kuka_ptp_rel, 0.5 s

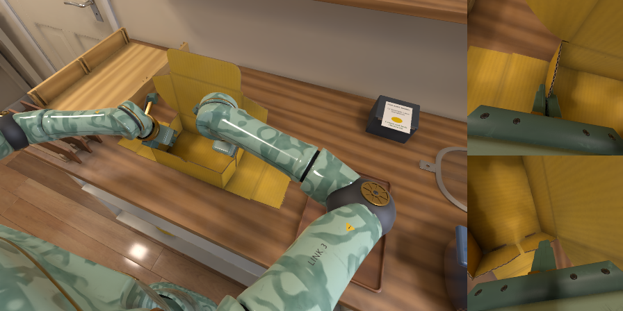R joints 87 34 -84 109 88 -107 24, 543 -137 88, 47 -6 -88, 88 -9 47, 0. L joints 72 29 -78 106 72 -101 100, 538 90 22, 49 -5 -87, -10 -100 0, 3. Torso joints 309. Base. Camera 144 -269 605, 55 20 -81, 32 -95 -3

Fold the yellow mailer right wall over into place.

R: PTP_REL {A1 4.24, A2 2.71, A3 -0.20, A4 4.47, A5 8.47, A6 -4.57, A7 11.16}
L: PTP_REL {A1 0.52, A2 0.13, A3 0.09, A4 1.28, A5 0.97, A6 -1.41, A7 1.28}
L: GRIP(0.0)
